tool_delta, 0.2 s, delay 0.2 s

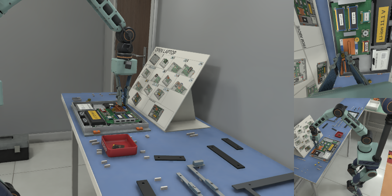R -88 286 1112, 0 100 0, -85 0 -53, 14. Base. Camera 329, 2 23 97, 100 -7 0

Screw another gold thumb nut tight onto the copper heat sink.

R498500500500499605486 B500500500
